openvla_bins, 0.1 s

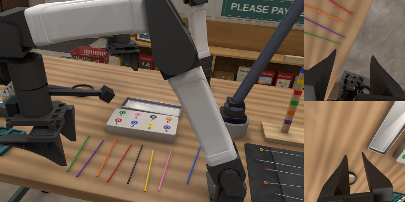R -62 -124 990, -2 91 42, 36 40 -84, 32. L -170 96 565, 1 87 48, 0 48 -87, 75. Camera 466, 6 -88 -47

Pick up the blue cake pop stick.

138 139 113 127 114 124 109 128 128 128 128 128 128 255
